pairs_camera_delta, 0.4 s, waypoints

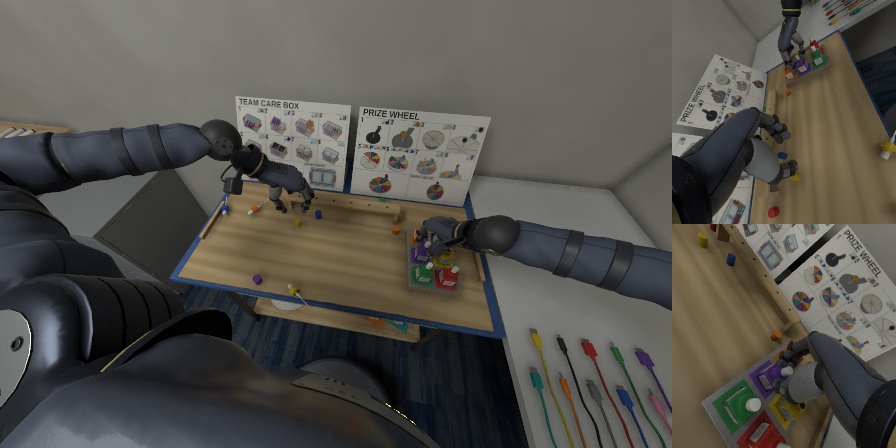R 250 64 620, 0 61 79, -28 -76 59, 17, tips 15 31 124, 24 62 125, 6 62 125, -10 42 56, -22 42 51. L -109 -42 576, 0 61 79, -98 17 -13, 34, tips 15 -22 124, 23 -71 125, 6 -71 125, -10 -40 66, -21 -40 59. Base. Head 23 53. Camera 626, 0 -61 -79

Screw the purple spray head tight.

R: position x=-1 y=-1 z=+1 rotation rx=+0.0 ry=+29.2 rz=+38.6 grip=-15 thumb thumb_x=+3 thumb_y=+24 thumb_z=-8 index index_x=-2 index_y=-12 index_z=-4 middle middle_x=+0 middle_y=-11 middle_z=-4 ring ring_x=+0 ring_y=+0 ring_z=+0 little little_x=+1 little_y=-1 little_z=+1 | L: position x=+0 y=+0 z=+0 grip=+1 thumb thumb_x=+0 thumb_y=+0 thumb_z=+0 ring ring_x=+0 ring_y=+0 ring_z=-1 little little_x=+0 little_y=+0 little_z=+0
